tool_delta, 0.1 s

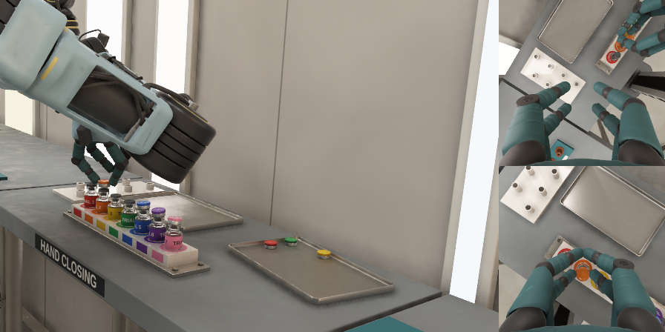R -241 233 1105, 11 90 42, 96 0 -27, 0, tips 19 -5 130, 19 8 130, -19 19 131, -19 -16 131. L -334 127 1250, 25 97 -8, -27 -1 -96, 31, tips 19 24 131, 19 -24 131, -19 -24 131, -19 24 131. Base. Camera 332, 1 18 98, 100 -7 0

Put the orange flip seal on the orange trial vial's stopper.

R497500503t500503499i500496499m500496499r500505499 L500500500500500500499t500500500i500500500m500500500r500500500 B500500500
